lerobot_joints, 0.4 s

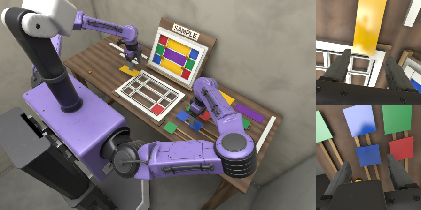R joints 132 55 42 114 -48 -85 -16, 460 -259 72, 0 0 -100, 100 -4 0, 71. L joints 128 41 43 98 -40 -78 -27, 531 228 82, 3 -5 -100, 100 3 2, 66. Torso joints 696. Base. Camera -51 -449 819, 47 40 -79, 65 -76 0
{"right_j1.pos": 132.5, "right_j2.pos": 54.6, "right_j3.pos": 42.2, "right_j4.pos": 114.3, "right_j5.pos": -48.2, "right_j6.pos": -84.8, "right_j7.pos": -16.5, "right_grip.pos": 76, "left_j1.pos": 128.3, "left_j2.pos": 41.1, "left_j3.pos": 42.7, "left_j4.pos": 98.0, "left_j5.pos": -39.8, "left_j6.pos": -77.7, "left_j7.pos": -27.3, "left_grip.pos": 71, "t1.pos": 696.4, "forward.pos": 0.0, "left.pos": 0.0, "turn_left.pos": 0.0}

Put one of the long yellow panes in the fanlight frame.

{"right_j1.pos": 132.4, "right_j2.pos": 54.7, "right_j3.pos": 42.1, "right_j4.pos": 114.2, "right_j5.pos": -48.3, "right_j6.pos": -84.8, "right_j7.pos": -16.6, "right_grip.pos": 76, "left_j1.pos": 130.5, "left_j2.pos": 51.1, "left_j3.pos": 40.4, "left_j4.pos": 98.3, "left_j5.pos": -37.9, "left_j6.pos": -80.2, "left_j7.pos": -35.0, "left_grip.pos": 76, "t1.pos": 696.4, "forward.pos": 0.0, "left.pos": 0.0, "turn_left.pos": 0.0}
